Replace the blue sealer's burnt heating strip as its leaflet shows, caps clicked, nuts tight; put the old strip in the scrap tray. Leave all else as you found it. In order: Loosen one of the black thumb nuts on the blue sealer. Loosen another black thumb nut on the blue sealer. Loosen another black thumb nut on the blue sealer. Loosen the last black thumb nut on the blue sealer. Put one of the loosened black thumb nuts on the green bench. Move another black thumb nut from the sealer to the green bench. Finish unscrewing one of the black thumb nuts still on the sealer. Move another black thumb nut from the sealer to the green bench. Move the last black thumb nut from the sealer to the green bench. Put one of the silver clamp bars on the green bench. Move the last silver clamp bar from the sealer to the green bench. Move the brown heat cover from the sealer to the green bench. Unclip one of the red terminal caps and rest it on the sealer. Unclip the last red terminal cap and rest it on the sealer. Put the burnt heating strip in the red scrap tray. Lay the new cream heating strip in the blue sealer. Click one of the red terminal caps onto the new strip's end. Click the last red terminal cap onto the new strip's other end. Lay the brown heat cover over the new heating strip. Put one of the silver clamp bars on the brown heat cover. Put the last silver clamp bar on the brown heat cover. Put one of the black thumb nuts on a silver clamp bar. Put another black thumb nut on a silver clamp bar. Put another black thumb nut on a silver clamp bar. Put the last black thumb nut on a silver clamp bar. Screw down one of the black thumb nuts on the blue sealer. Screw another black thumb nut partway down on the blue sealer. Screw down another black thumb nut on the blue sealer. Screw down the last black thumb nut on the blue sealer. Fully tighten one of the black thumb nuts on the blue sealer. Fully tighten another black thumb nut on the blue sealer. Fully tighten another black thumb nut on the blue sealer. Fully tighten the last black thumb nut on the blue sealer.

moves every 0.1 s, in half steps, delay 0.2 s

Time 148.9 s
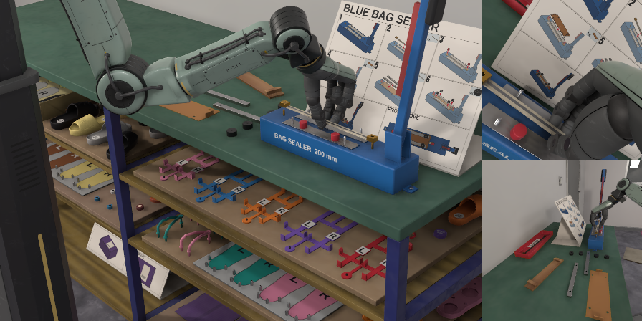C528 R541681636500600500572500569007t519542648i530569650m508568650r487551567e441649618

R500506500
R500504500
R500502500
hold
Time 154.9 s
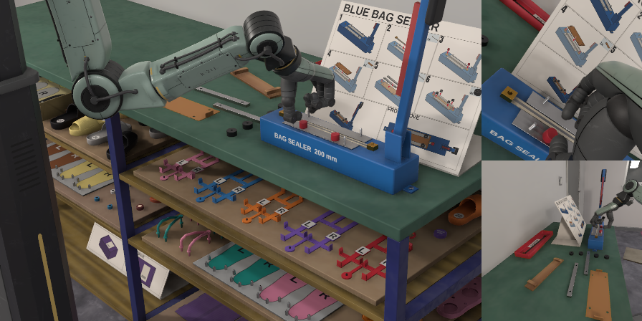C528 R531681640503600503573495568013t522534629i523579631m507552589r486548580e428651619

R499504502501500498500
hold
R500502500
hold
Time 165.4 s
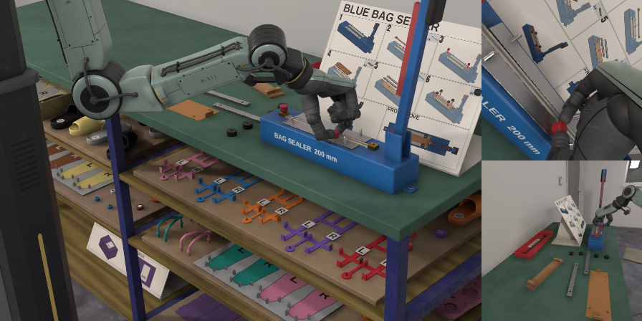C528 R546685623528593478571495570003t522539628i525570630m508552581r487549572e429651619

R564474462
R578492455m500501498r500501498
R562516465
R535532479
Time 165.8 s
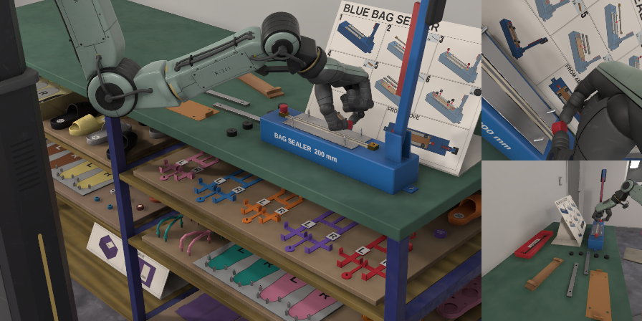C528 R555678618528593478572496570003t522539628i525570630m508552578r487550569e439650617

R512524492
R501508498
hold
R500502500
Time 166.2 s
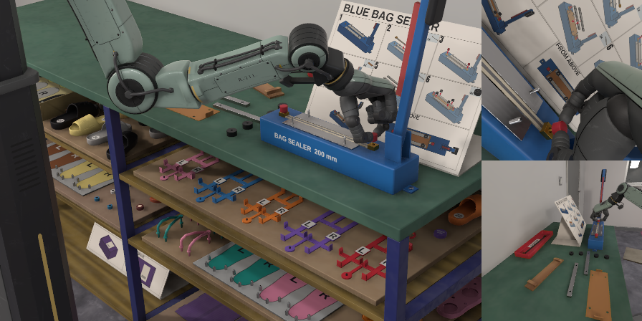C528 R564683612527594478571496570003t522539628i525570630m508553577r487551568e447647614

hold
hold
R499502502
hold
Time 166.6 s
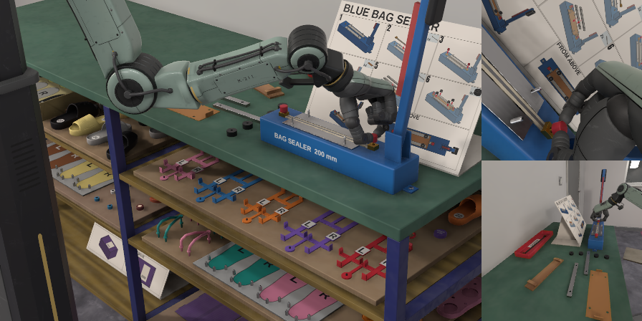C528 R564683612528593478571496570003t522539628i525570630m508553577r487551568e447647615

R499504502
R500506500
R500508500
R500506500
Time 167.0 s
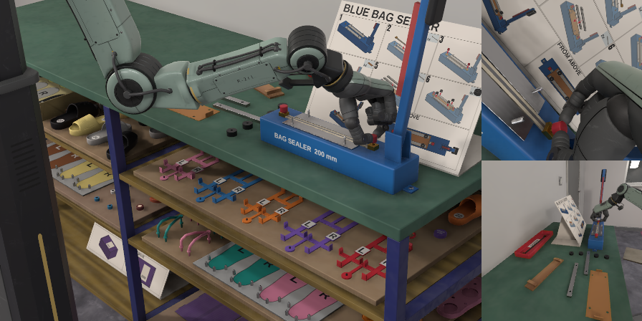C528 R564683612528593478572495570003t522539628i525570630m508553577r487551568e447648615

hold
hold
R500508500t503517492i503484490m500500501r500500501
R500516500t504527485i505475483
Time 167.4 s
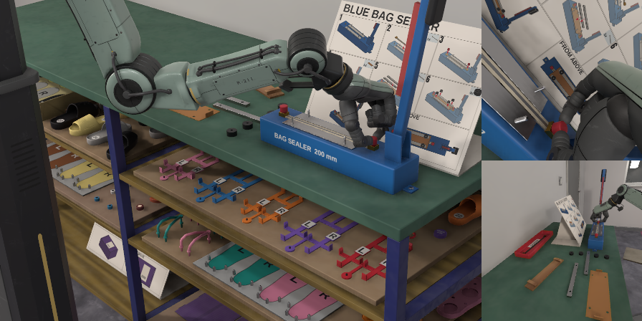C528 R564685612528593478571495570003t522539628i525570630m508553577r487551568e447648615

R500524500t505530483i506473481
R499532502500500500500t505530483m500501499r500501499
R499540502t504530482
R500548500
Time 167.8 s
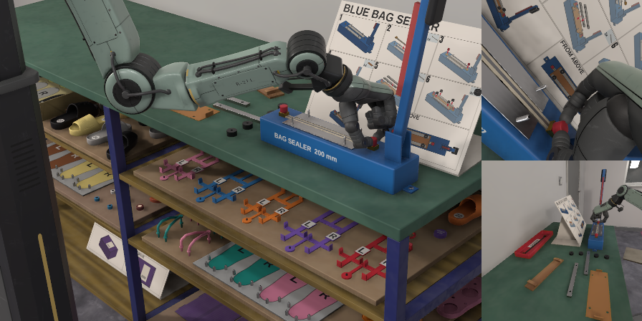C528 R564685612529593478571495570003t522539627i524570629m508553577r487551569e447648615

R502550501m500500499
R499546502
R499532502
R499522502
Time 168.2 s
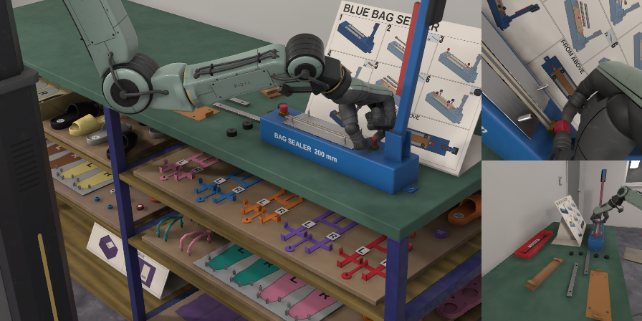C528 R564686612530593478571493570004t521539626i525570628m508554576r486552568e446648615

R499512502
R499502502
R500496500
R500492500
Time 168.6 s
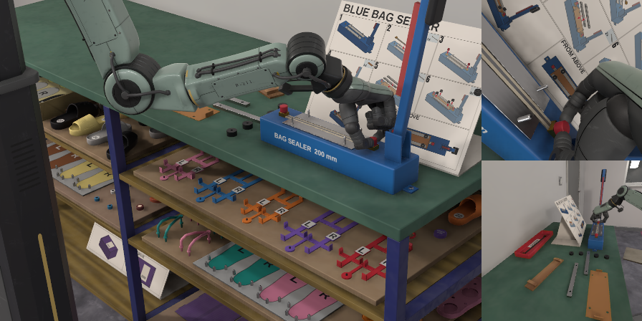C528 R564686612529593478571495570003t520540627i525569629m508554576r486552568e446648615

hold
hold
R500496500t505524486i505478486
R500498500t501509496i501492496
Rt500499500i501500500
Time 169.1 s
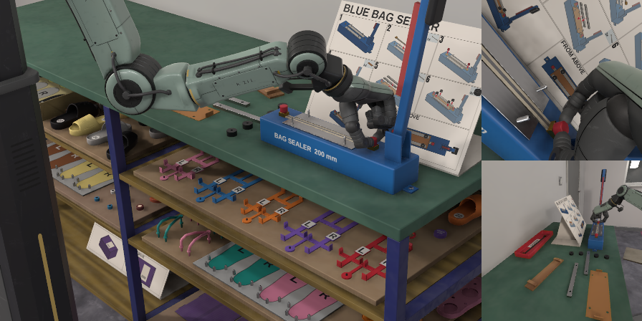C528 R564685612528593478571495570003t520540628i525569630m508554576r486552568e446648615

R500500500i500501500
hold
Rt500500499i500501499
R500500500t500497499i500503500
R500494500t501494499i499508500m500499504r500499503
R500472500t501494500i498508500m500498508r500499506
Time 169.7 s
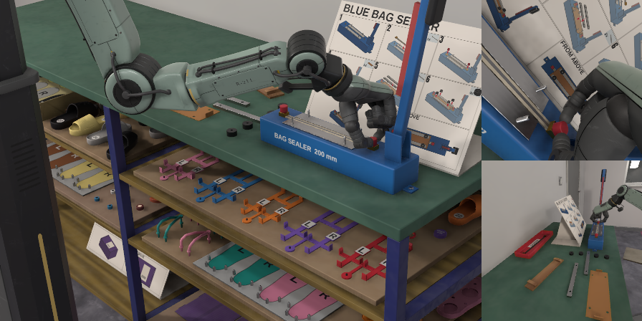C528 R564685612528593478571495570006t520538629i524571630m508554576r486552568e446648615

R499454502t502499500i499504500m500498509r500499506
R499466502t501502501m500500508r500499506
Rm500500506r500498505
R500500500r500498505
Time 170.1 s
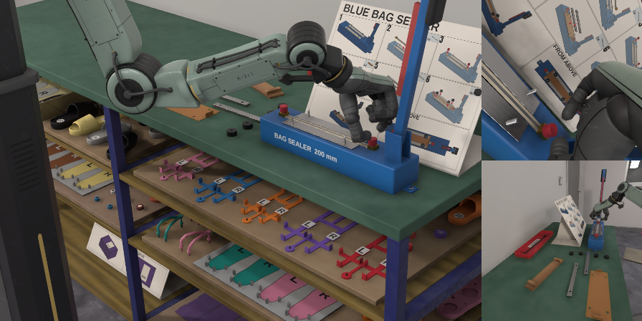C528 R564679612528593478571495570015t521532628i523579630m508552583r487551573e447647614

hold
Ri500500501
Rt501497504i499505507m499500505
Rt501485515i500519517m498506527
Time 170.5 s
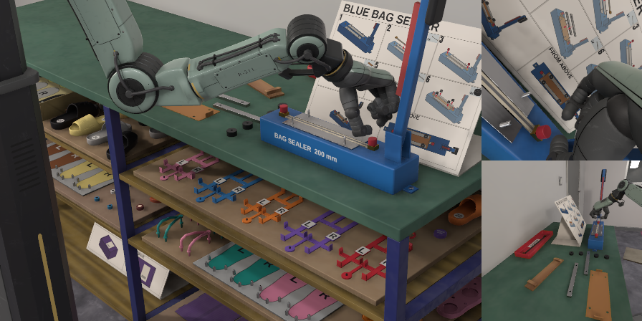C528 R564678612528593478571495570012t522534629i523578630m508552589r487548579e448647614

Rt500469520i503535519m498534552
Rt499465514i505536510m500563552
Rt499469504i506525501m502560531
Rt497483499i505512498m501542508
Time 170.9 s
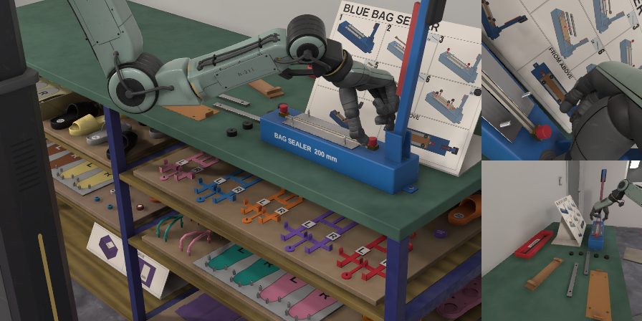C528 R564678612528593478571495570057t523512648i524608651m507569632r487548579e448647614

Rt498491498m501519500
hold
hold
R487490513502500501500t499505501i501499500m500497500
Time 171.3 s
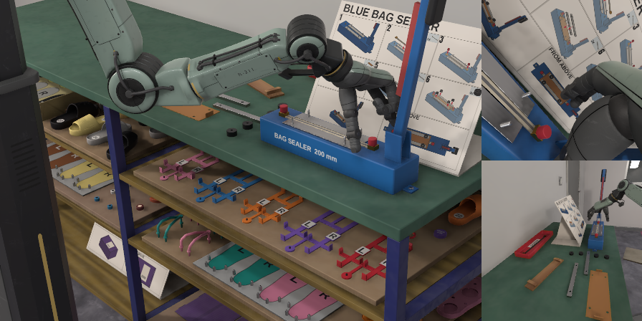C528 R564678612528593478571495570115t520488648i530625649m508624650r487548579e448647614

R471480526503500503500t500509501i500495500m500493500
R451482545503500505500t500512501i500493500m500490500
R434486562505500507500t500512500i500493499m500489500
R425492570505500507500t500511500i501494498m500489500
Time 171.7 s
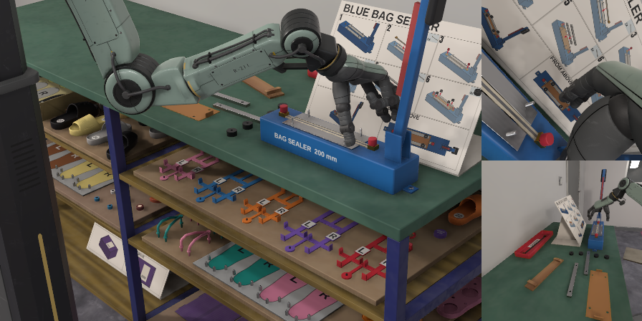C528 R560675616527594479572495570106t520494649i530618651m508621649r487548579e446648615

R423496572505498507500t500511500i501493499m500489500
R425500570505498507500i500492500m500489500
R425502570505500507500t500506500i500490500m500489500
R425504570505500507500t500504500i500489500m500495500
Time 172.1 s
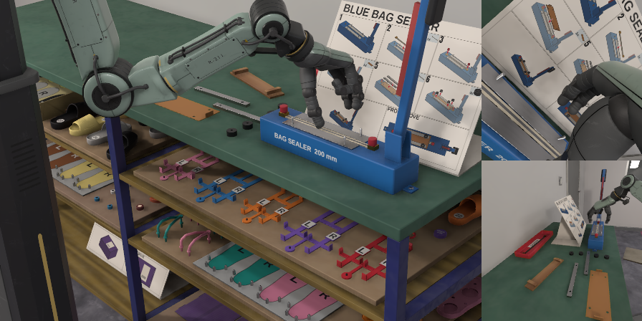C528 R543674632523596483571496570081t520508649i531610650m508607649r487548579e434651619

R425504570505498507500t500504500i500495500m500495500
R425504570505498507500t500504500i500495500
R425506570505500507500t500504500
R425508570505500507500t501519498i499489499m500491498r500500498
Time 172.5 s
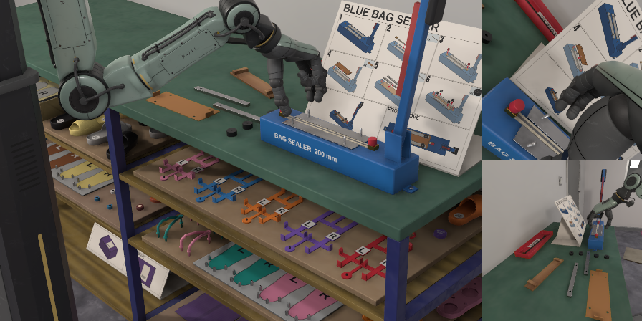C528 R526674648519597485571497570066t520514649i531599650m508598650r487548579e420652620

R425508570505498507500t500501500i500499500m501500500r500500501
R425508570505498507500m500502501r500500501
R425510570505500507500t499491501
R425512570506500505500
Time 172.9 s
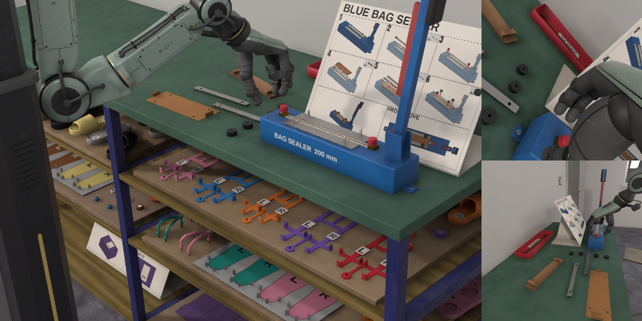C528 R509676664514598488571498570051t520523648i530593650m508593649r487548579e410652617

R425512570506498505500
R423514569506498508500
R426516569506498508500
R426518569505498507500
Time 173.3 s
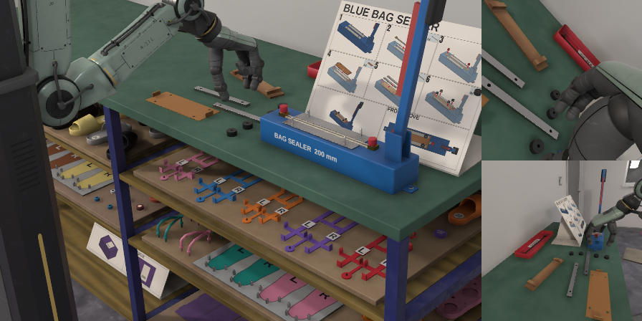C528 R492679680511599492571498570061t520517649i531596650m508596650r487548580e405651611

R426520571505500507500
R428522570505500507500
R426526569506498508500
R429530566506498508500
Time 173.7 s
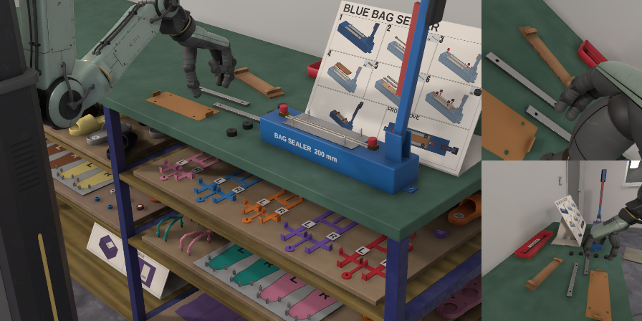C528 R477682694507600494571499570061t520516649i531596650m508596650r487548580e407651606

R434536562506498508500
R451540548505500507500
R470540527503500505500
R487526513
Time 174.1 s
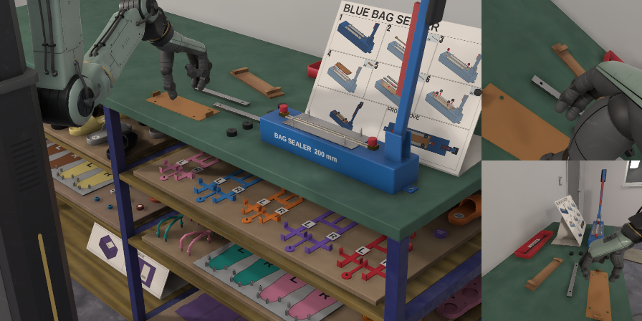C528 R460690711502600499570500571061t520516649i531596650m508596650r487548580e412651607

R497510503
hold
R501500498502500501500
R500500500
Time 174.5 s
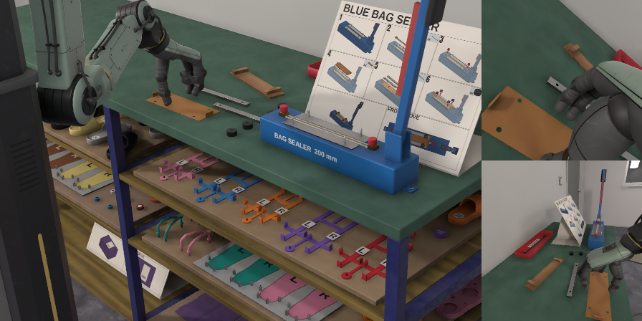C528 R457695713500600500571500571061t520516649i531596650m508596650r487548580e413651608

hold
R500502500
R499508502
R500516503
R500516503
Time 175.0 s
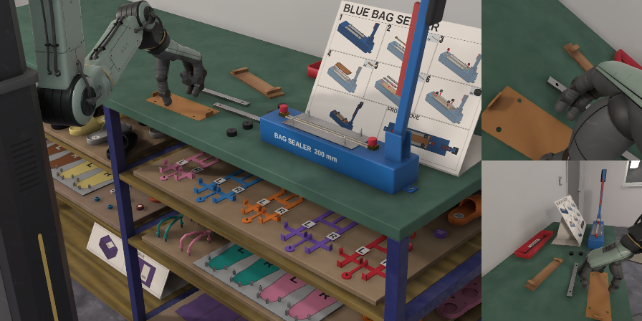C528 R457695713500600500571500571061t520516649i531596650m508596650r487548580e413651608

R499512502t500504500i500498500m500498500
R500508500t500507500i500495500m500495500
hold
R500506500i500495500m500495500
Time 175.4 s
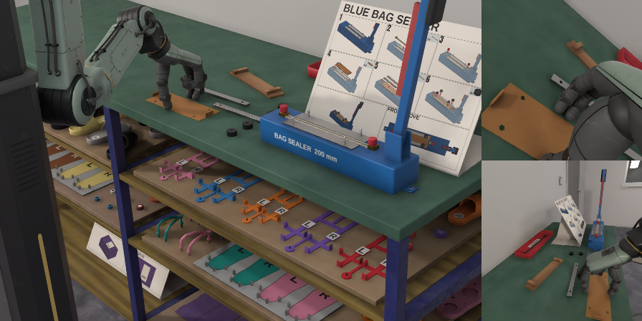C528 R457698714500600500571500571060t520517649i531596650m508596650r487548580e413651608

Rt500505500i500495500m500495500
R500506500500504500500i500495500m500495500
R500506500500506500500t500505500i500495500m501500500
R498504499t501501499i500499500
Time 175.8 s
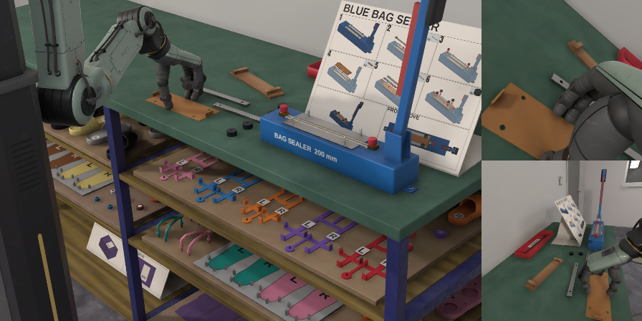C528 R457698714500600500571500571051t519520649i531589650m508591650r487548580e413651608

Rt501507499i500498500m500497499r500500499
Rt502513498i499495499m500493498r500500496
Rt502518497i499493498m499491498
R500502500r500500496
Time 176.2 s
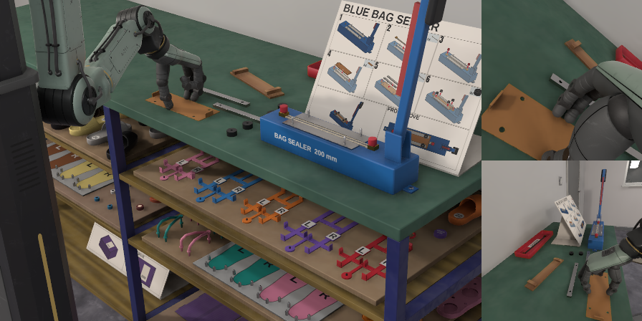C528 R457698714500600500572500569050t519521649i531587650m508591650r487548580e413651608

Rr500500497
R500498500r500500497
R501492498r500500497
R500484500r500501497
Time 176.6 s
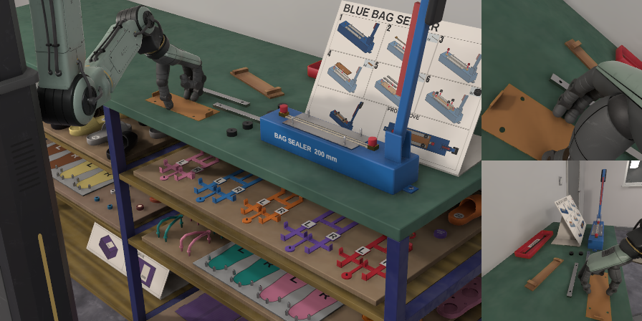C528 R457698714500600500572500569049t518521649i531588650m508591650r487548575e413651608

R501476498
R513462487r500501497
R529450474500502500500
R548446457
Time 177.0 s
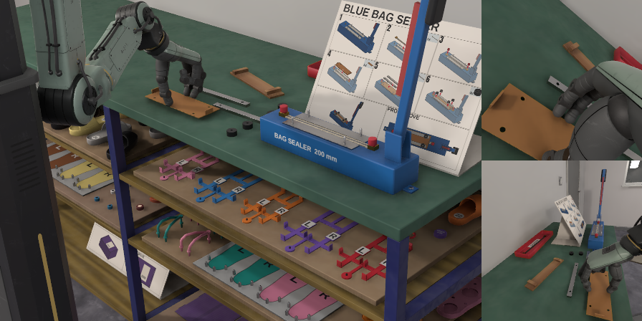C528 R457696714500600500572500569049t518521649i531588650m508591650r487549571e413651608

R564452444r500501498
R572460437
R572464437498502499500
R570470436
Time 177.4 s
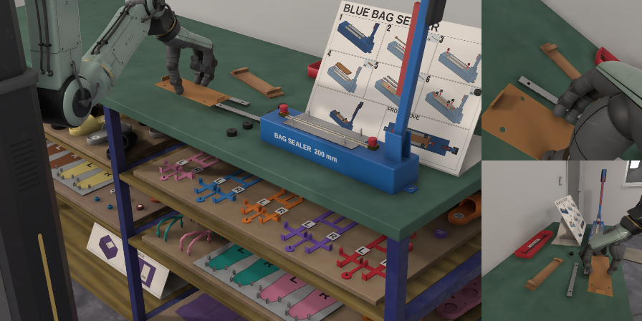C528 R467684705499600501573500569049t518521649i531588650m508591650r487550569e410651607

R572474437
R571478439
R572480437498502499500
R572482437
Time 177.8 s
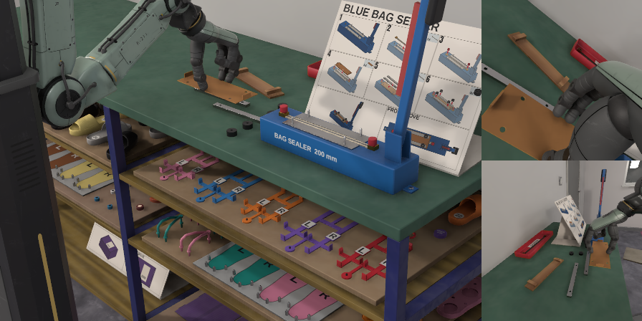C528 R482677690499600501573500568049t518521649i531588650m508591650r487551567e407651610

R573482436
R576484433
R578486429498502499500
R580490431
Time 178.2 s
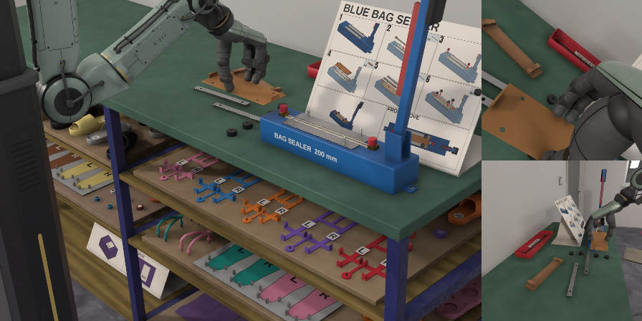C528 R498673676499600501574500568049t518521649i531588650m508591650r487551567e410652616

R578492432
R578494429
R578498429498502499500
R578504429
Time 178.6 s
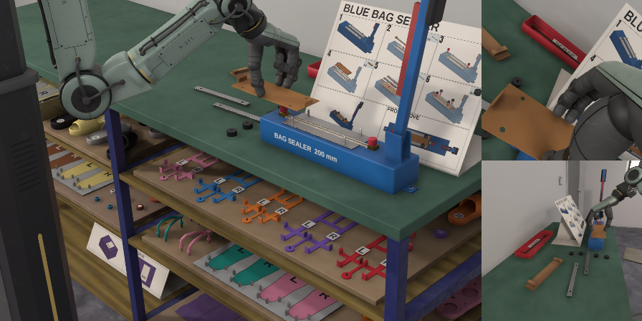C528 R516670660500600501574500567049t518521649i531588650m508591650r487551567e422652621

R578512432498502499500
R566522441
R546532460498502499500
R526532477
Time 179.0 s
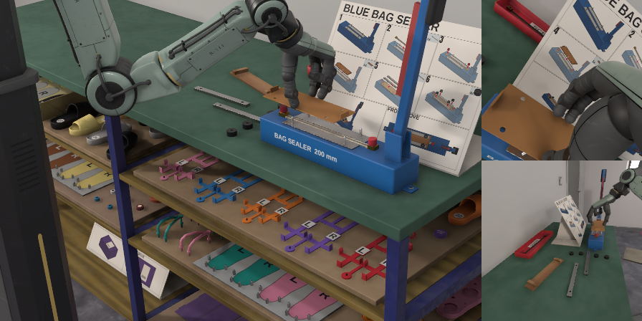C528 R533671644500600501575500567049t518521649i531588650m508591650r487551567e436650620

R509518492
hold
hold
R499500502
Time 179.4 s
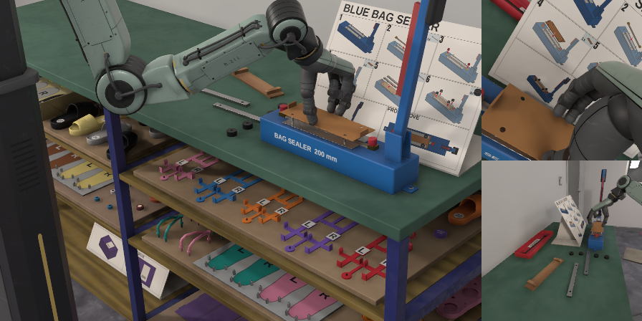C528 R540677638500600500575500566049t518521649i531588650m508591650r487551567e440649618

hold
hold
R499500502
R499502502498498499500
R499504502
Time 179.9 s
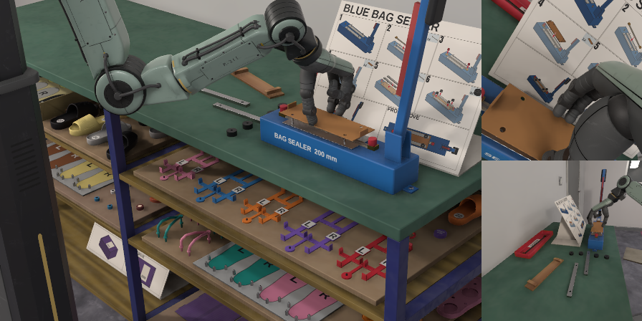C528 R540677638500600500575500566049t518521649i531588650m508591650r487551567e440650618

R497506500
R498506499
R500504500
R500502500
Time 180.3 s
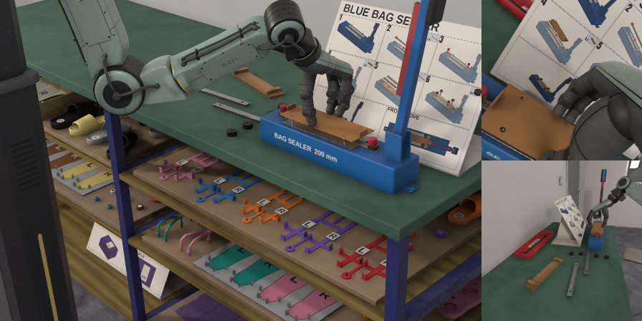C528 R540679638501600499575500567049t518521649i531588650m508591650r487551567e439650619

hold
hold
hold
R500510500
R500518500
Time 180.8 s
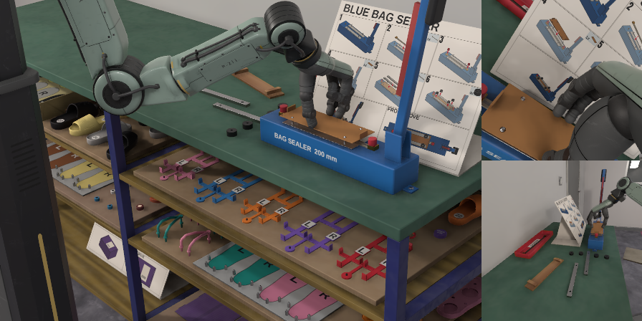C528 R540679638501600499575500567049t518521649i531588650m508591650r487551567e439650619

R500516500
R500508500
R500504500
hold
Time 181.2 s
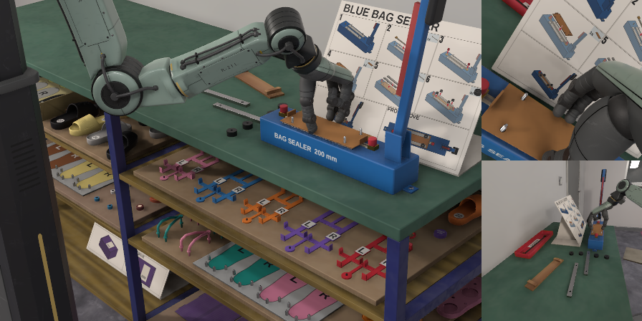C528 R540682638501600499575500567049t518521649i531588650m508591650r487551567e438650619

hold
R500500500t502517497i499493499r500501500
R500502500t502512498i500496499m500495498r500500503
Rt502502499i500503500m500501499r500499506
Rt501496500i500508500m500505500r500500509
Rt501494500i500508500m500505500r500499507
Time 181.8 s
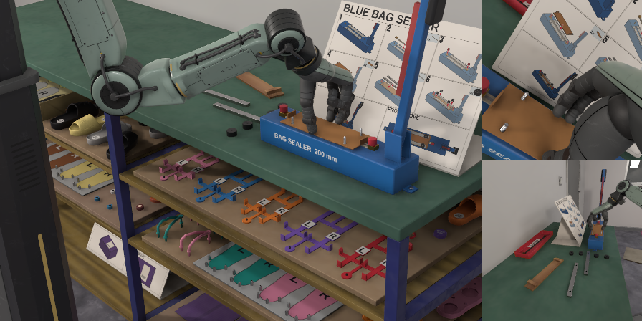C528 R540683638501600499575500567049t518521649i531588650m508592650r487551569e438650619

Rt501493500i500508500r500499506
R500498500t501494500i500503500r500498504
R500494500
R500486500t500499500i500499500
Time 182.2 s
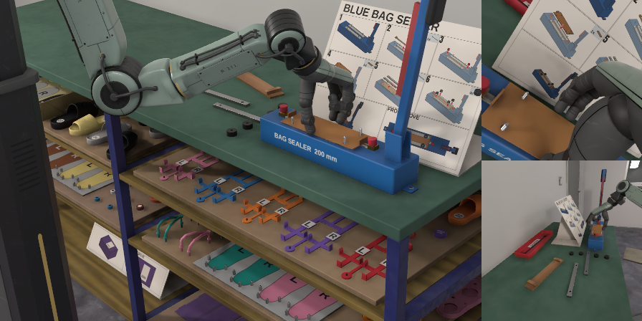C528 R540683638501600499575500567062t520516648i531597649m508597650r487549578e438650619

R499480502t500501500
R499484502t500502500
R500494500
hold
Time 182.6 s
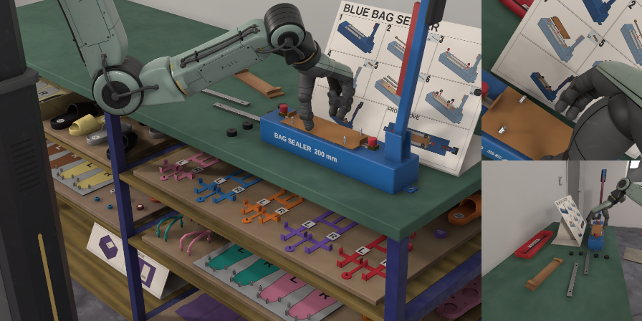C528 R540680638501600499575500567063t520514648i531597650m508597650r487548580e439650619

hold
Rt500500501i500501501m500499500
Rt499493501i497509502m499488497
Rt499483501i493519501m498465475
Rt500476499i493523499m499459452
Rt500479498i492519497m501473453
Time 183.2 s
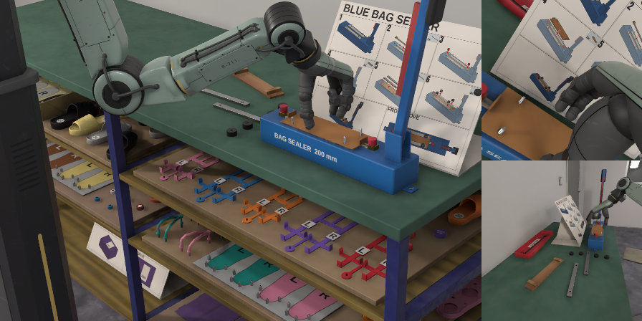C528 R540679638501600499575500567064t520514649i530599651m508594649r487548580e439650619

Rt500487498m501490470
Rm501499487
Rm501499493
Rm500500495
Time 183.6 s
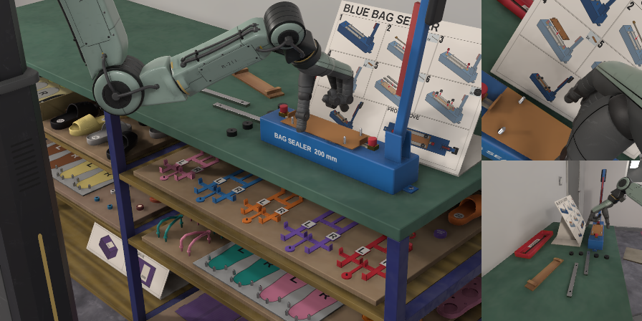C528 R540679638501600499575500567081t519488648i521624649m507553597r487548580e439650619

R497496503t500504501i499496501
R494490508t500507501i499493501
R488488518t500510501i500491501
R478490531t500510500i500492499
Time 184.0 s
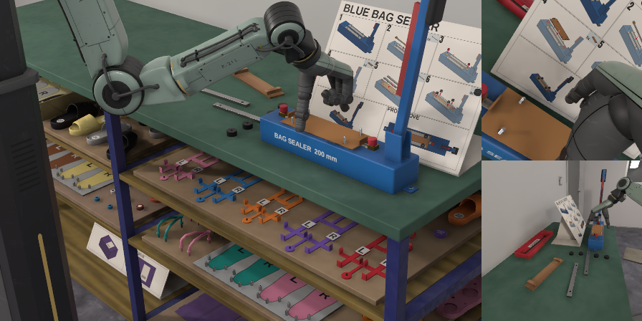C528 R540679638501600499575500566081t519488648i520622649m508553590r487548580e439650619

R470492543501500498500t500510500
R465498552t500510500
R463502555t500510500i500497499
R461504554503498500500t500510495i500493500
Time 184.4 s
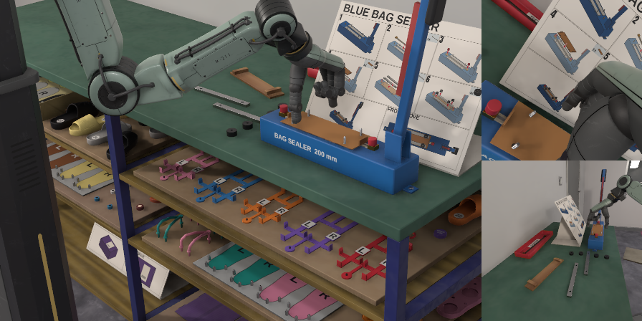C528 R536677643501600499575500566063t519499649i519609652m507553589r487548580e435651620

R461506554t501511488i500490496
R463508552t502510484i501490490
R464510553i502490485
R463512555t501506491i502491485
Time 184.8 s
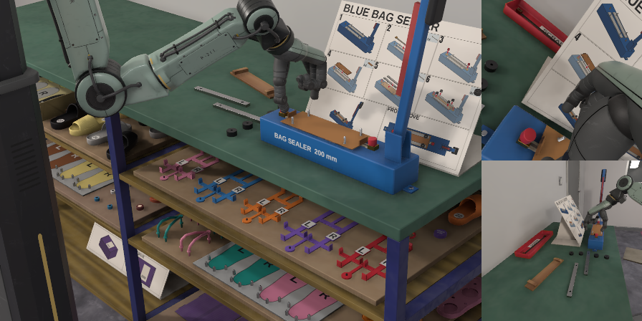C528 R527678657502600500574499567044t520515644i519602649m507553589r487548580e427652621

R463510555t501508495i502491490
R463510552503498500500t501510497i502491496
R463512552t500509499i501494499
R463514552i501495500
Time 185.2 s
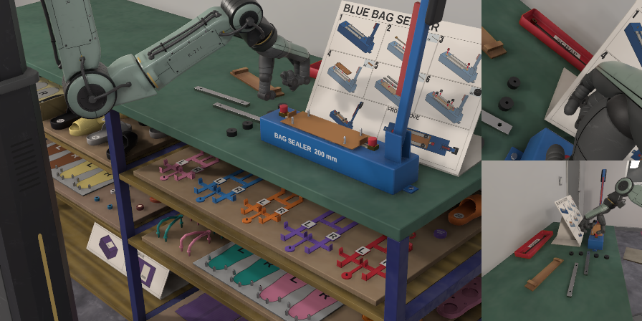C528 R520680668502600500574499567029t522523631i522589632m507553589r487548580e421652621

R464514553i500495500
R464514553501500498500t500499500
R463514552t501500500
R463514552503498500500i500499500
